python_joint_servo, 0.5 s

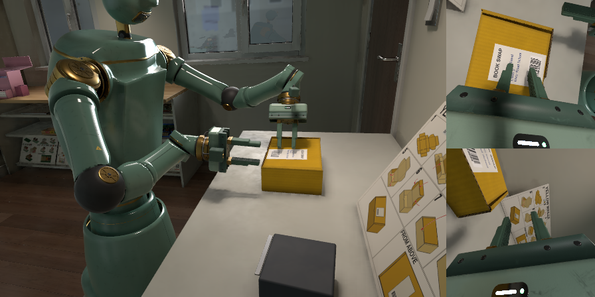R joints 62 45 -86 131 -5 -101 31, 545 -151 127, 100 2 -7, 7 0 100, 40. L joints 72 8 -40 72 102 -109 -12, 614 -8 99, 0 -58 -81, -100 0 -1, 30. Torso joints 200. Base. Camera 673 -885 440, -26 89 -37, 96 26 -6
right.servo_j([1.075, 0.779, -1.499, 2.282, -0.094, -1.763, 0.542])
right.gripper.move(0.040)
left.servo_j([1.250, 0.135, -0.693, 1.256, 1.788, -1.905, -0.208])
left.gripper.move(0.030)
torso.move(0.200)
base.move(0.000, 0.000, 0.000)

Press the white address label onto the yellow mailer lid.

right.servo_j([1.112, 0.923, -1.504, 2.321, -0.109, -1.659, 0.562])
left.servo_j([1.230, 0.132, -0.691, 1.245, 1.774, -1.892, -0.236])
